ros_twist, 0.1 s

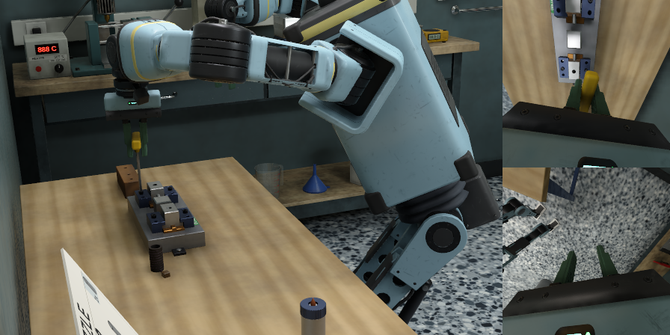R 441 -257 165, 0 -1 -100, 91 -42 0, 39. L 481 328 150, 0 0 -100, 93 36 0, 18. Base. Camera -73 1671 587, 21 -92 -32, -98 -21 -4

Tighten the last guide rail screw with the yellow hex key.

right_twist: {linear: {x: 0.000, y: 0.000, z: 0.000}, angular: {x: 0.00, y: 0.00, z: 0.00}}
right_gripper: {position: 0.039}
left_twist: {linear: {x: 0.000, y: 0.000, z: 0.000}, angular: {x: 0.00, y: 0.00, z: -2.07}}
left_gripper: {position: 0.013}
cmd_vel: {linear: {x: 0.000, y: 0.000}, angular: {z: 0.00}}
